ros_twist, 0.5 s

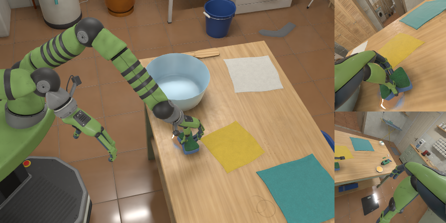R 604 41 375, 0 0 -100, 100 0 0, 118, tips 15 -28 141, 23 110 144, 6 110 144. L 732 428 38, 0 0 -100, -62 -78 0, 41, tips 15 -12 146, 23 -68 144, 6 -68 144. Camera 1112 -374 1285, -33 55 -77, 85 53 1

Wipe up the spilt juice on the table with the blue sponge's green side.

right_twist: {linear: {x: 0.000, y: 0.000, z: 0.000}, angular: {x: 0.00, y: 0.00, z: 0.00}}
right_gripper: {position: 0.118}
right_thumb: {thumb_x: 0.000, thumb_y: 0.000, thumb_z: 0.000}
right_index: {index_x: 0.000, index_y: 0.000, index_z: 0.000}
right_middle: {middle_x: 0.000, middle_y: 0.000, middle_z: 0.000}
left_twist: {linear: {x: -0.089, y: 0.047, z: -0.011}, angular: {x: 0.00, y: 0.00, z: 0.00}}
left_gripper: {position: 0.027}
left_thumb: {thumb_x: 0.000, thumb_y: 0.000, thumb_z: 0.000}
left_index: {index_x: 0.000, index_y: 0.000, index_z: 0.000}
left_middle: {middle_x: 0.000, middle_y: 0.000, middle_z: 0.000}
